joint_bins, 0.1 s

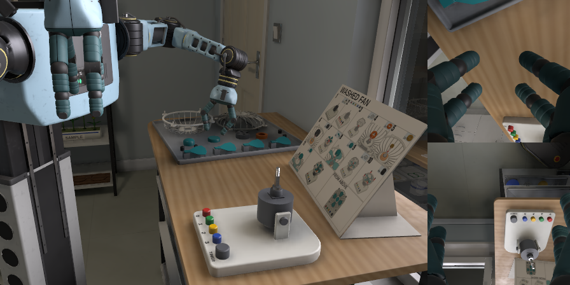R joints -14 111 44 121 -56 102 101, 342 -290 371, 0 0 -100, -57 82 0, 112, tips 19 -66 131, 19 66 131, -19 66 131, -19 -66 131. L joints 88 99 -101 124 -78 81 36, 303 349 126, -15 -28 -95, 95 21 -22, 36, tips 19 26 131, 19 -26 131, -19 -26 131, -19 26 131. Torso joints 734. Base. Camera 673 -687 483, -32 88 -34, 94 34 1

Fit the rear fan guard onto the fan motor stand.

128 128 128 128 128 128 128 255 128 128 128 128 128 128 128 128 128 128 128 128 131 135 125 118 125 135 115 82 128 128 128 128 128 128 128 128 128 128 128 128 128 128 128 128
